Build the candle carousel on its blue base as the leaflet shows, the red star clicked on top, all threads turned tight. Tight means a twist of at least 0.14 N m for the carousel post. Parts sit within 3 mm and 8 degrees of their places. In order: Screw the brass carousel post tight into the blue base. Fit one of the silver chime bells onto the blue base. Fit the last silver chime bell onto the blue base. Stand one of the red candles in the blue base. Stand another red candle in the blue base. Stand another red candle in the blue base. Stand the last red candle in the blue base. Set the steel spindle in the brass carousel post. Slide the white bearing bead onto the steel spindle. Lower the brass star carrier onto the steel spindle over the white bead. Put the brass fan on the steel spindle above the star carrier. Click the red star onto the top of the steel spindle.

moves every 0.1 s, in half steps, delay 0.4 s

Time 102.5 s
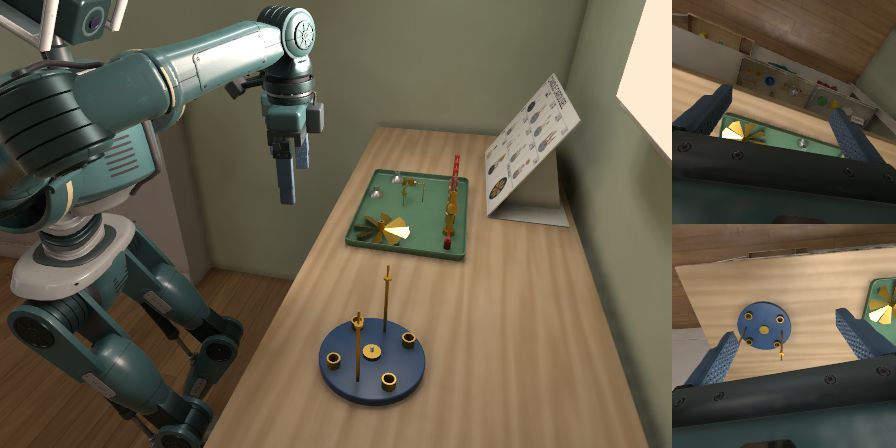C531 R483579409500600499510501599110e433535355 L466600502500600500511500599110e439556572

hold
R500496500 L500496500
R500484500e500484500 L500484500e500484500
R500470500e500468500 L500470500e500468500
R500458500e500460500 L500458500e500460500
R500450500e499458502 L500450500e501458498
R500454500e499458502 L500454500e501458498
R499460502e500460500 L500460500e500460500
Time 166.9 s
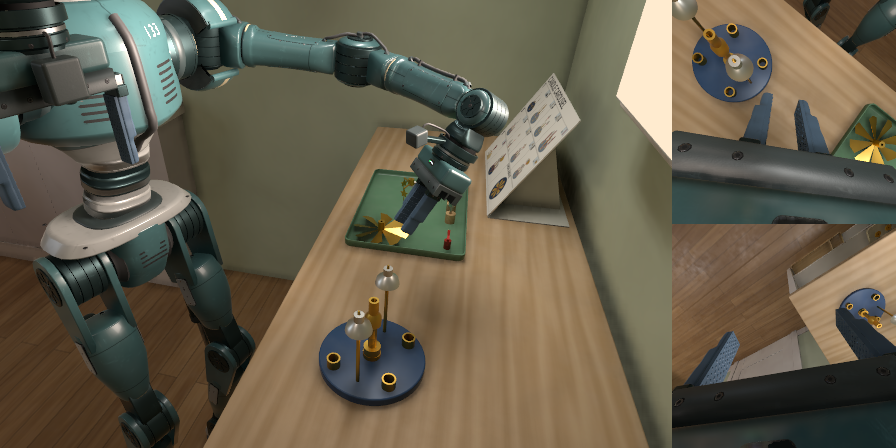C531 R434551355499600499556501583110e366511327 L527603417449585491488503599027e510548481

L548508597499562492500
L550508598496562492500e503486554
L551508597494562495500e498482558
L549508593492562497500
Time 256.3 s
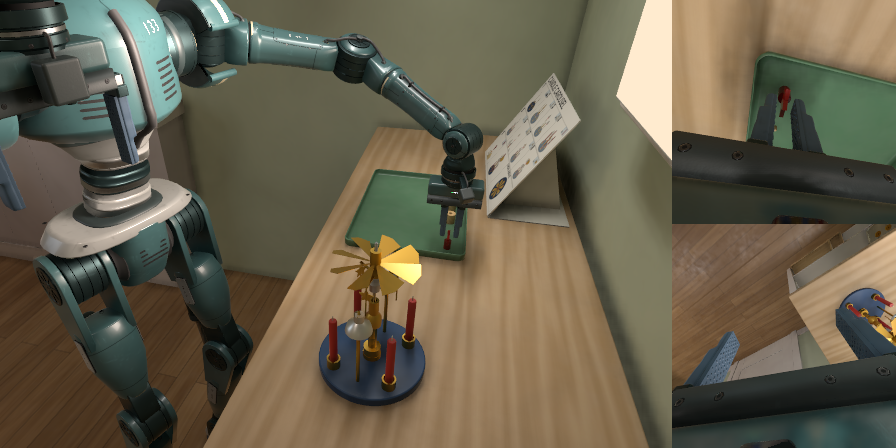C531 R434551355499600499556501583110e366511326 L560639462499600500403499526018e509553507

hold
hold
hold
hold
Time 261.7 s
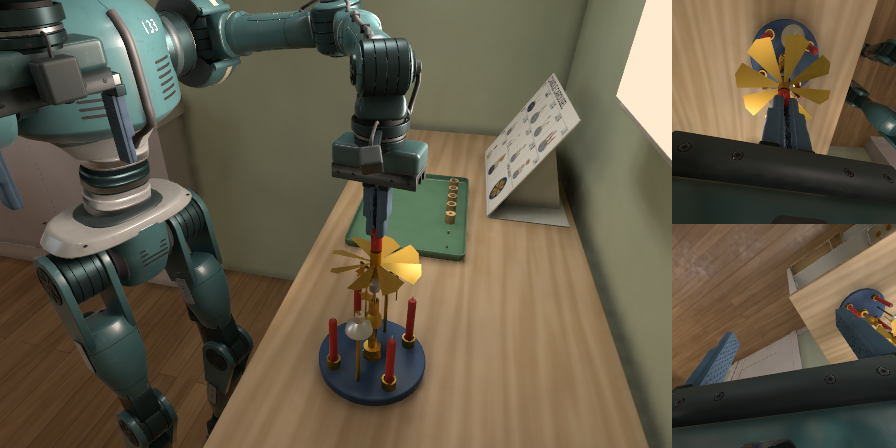C531 R433551355500600499556501583110e366511326 L512585382500600499409501542004e501529457

hold
L500500500501500498500
hold
L502500501501500498510
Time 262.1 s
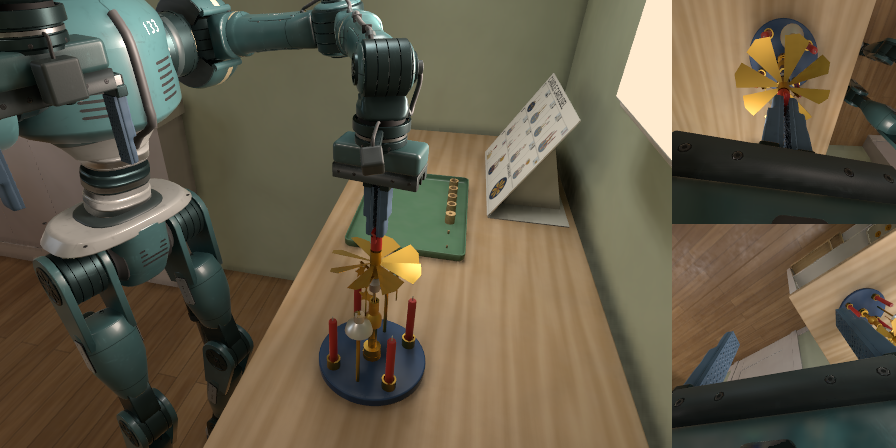C531 R433551355499600499556501583110e366511326 L512585382499600499409499542004e501530457

L502500501
hold
hold
hold
hold
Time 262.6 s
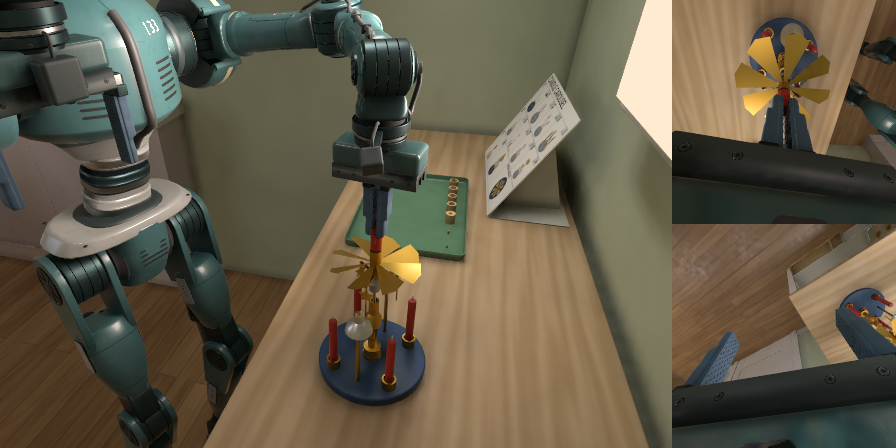C531 R433551355499600499556501583110e366511326 L512585382500600500409500542009e501529457

hold
L500478500
L500454503500500500540
L503444522500500500540
L509446549500500500540e517468547
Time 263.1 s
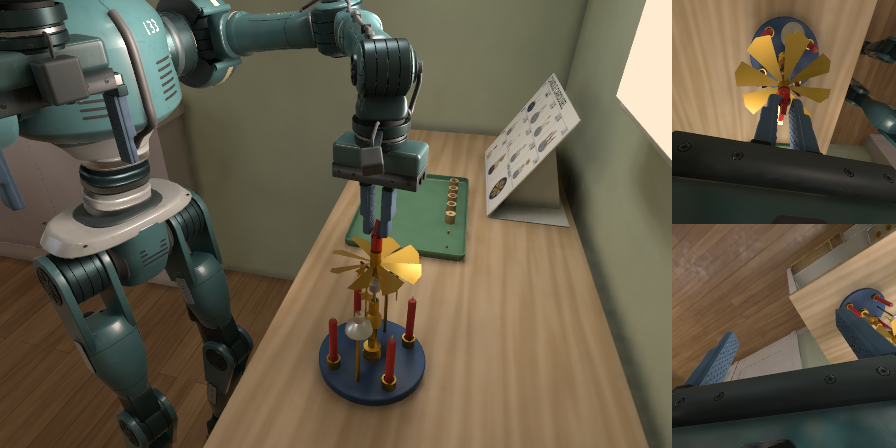C531 R433551355499600499556501583110e366511326 L513585382500600500409500542014e501529457

L514460572500500500537e525472570
L515478585e527484584
L517486589e525494588
L516486586e518494587
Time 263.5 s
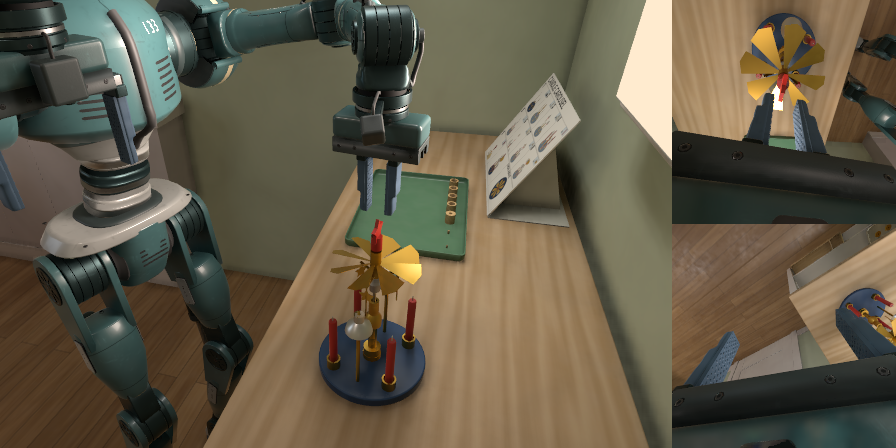C531 R433551355499600500556501583110e366511326 L513575386500600500409500542028e501526459

L515488578
L512490568
L509490551
L507494535
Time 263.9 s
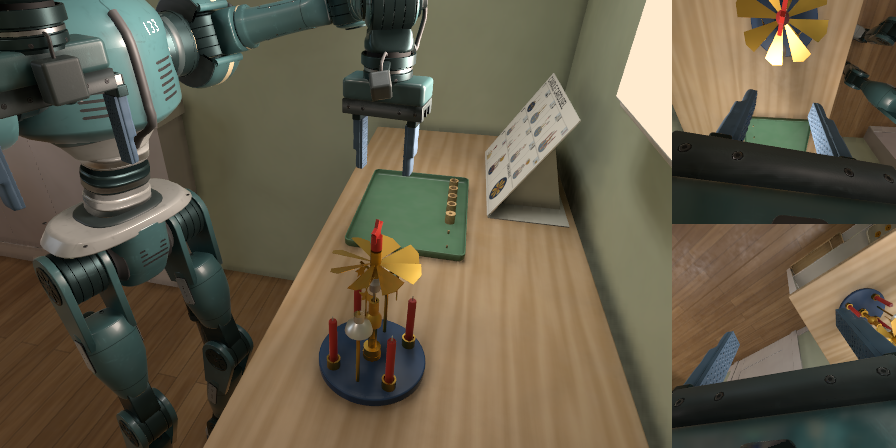C531 R433551355499600499556501583110e366511326 L517570404500600500409500542060e507521477

L504498518
hold
hold
hold
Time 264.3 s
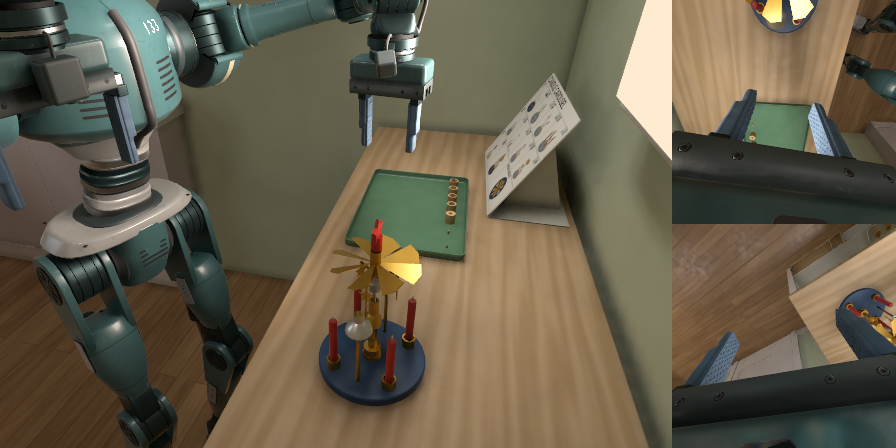C531 R433551355499600499556501583110e366511326 L519567418500600500409500542060e509521491

hold
hold
hold
hold
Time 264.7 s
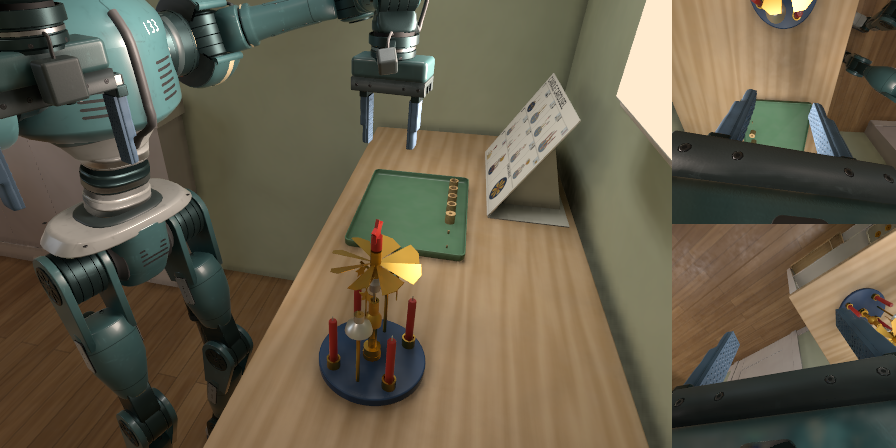C531 R433551355499600499556501583110e366511326 L519567419500600500409500542060e509521493

hold
hold
hold
hold
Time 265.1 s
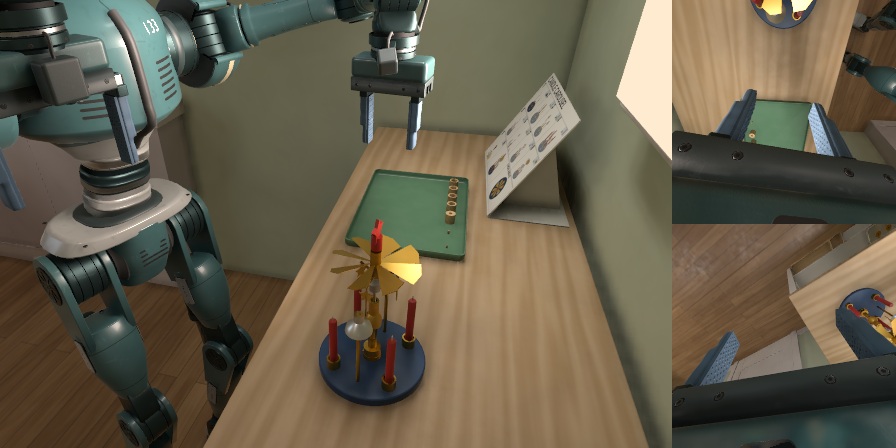C531 R433551355499600499556501583110e366511326 L519567419500600500409500542060e509521493

hold
hold
hold
hold
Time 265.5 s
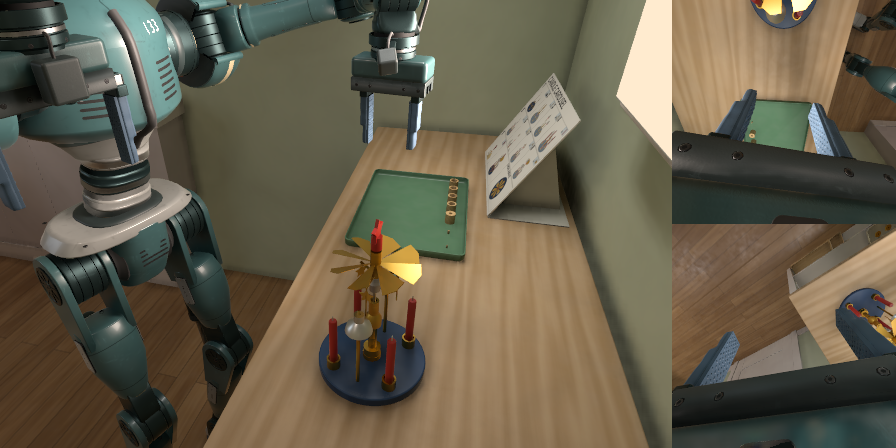C531 R433551355499600499556501583110e366511326 L519567419500600500409500542060e509521493

done
